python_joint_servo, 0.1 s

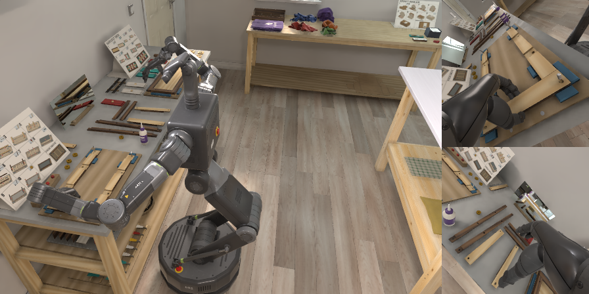R joints 13 81 34 120 97 -98 12, 329 -397 274, 0 0 -100, 95 30 0, 96, tips 15 -12 123, 21 106 124, 4 106 125, -13 107 122, -28 104 102. L joints 54 60 -43 76 106 -91 -80, 453 376 29, -1 0 -100, 0 100 0, 33, tips 15 -22 124, 24 -70 125, 6 -70 125, -9 -36 62, -21 -40 54. Torso joints 295. Base. Camera -346 1189 1119, 14 -77 -62, -98 -19 1
right.servo_j([0.235, 1.409, 0.593, 2.088, 1.686, -1.704, 0.217])
right.gripper.move(0.096)
right.move_thumb(0.015, -0.012, 0.123)
right.move_index(0.021, 0.106, 0.124)
right.move_middle(0.004, 0.106, 0.125)
right.move_ring(-0.013, 0.107, 0.122)
right.move_little(-0.028, 0.104, 0.102)
left.servo_j([0.937, 1.044, -0.759, 1.323, 1.850, -1.594, -1.395])
left.gripper.move(0.033)
left.move_thumb(0.015, -0.022, 0.124)
left.move_index(0.024, -0.070, 0.125)
left.move_middle(0.006, -0.070, 0.125)
left.move_ring(-0.009, -0.036, 0.062)
left.move_little(-0.021, -0.040, 0.054)
torso.move(0.295)
base.move(0.000, 0.000, 0.000)

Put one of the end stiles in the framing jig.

right.servo_j([0.235, 1.410, 0.593, 2.088, 1.687, -1.703, 0.217])
left.servo_j([0.936, 1.044, -0.760, 1.324, 1.849, -1.592, -1.396])
left.gripper.move(0.036)
left.move_thumb(0.015, -0.021, 0.124)
left.move_index(0.024, -0.072, 0.125)
left.move_middle(0.006, -0.072, 0.125)
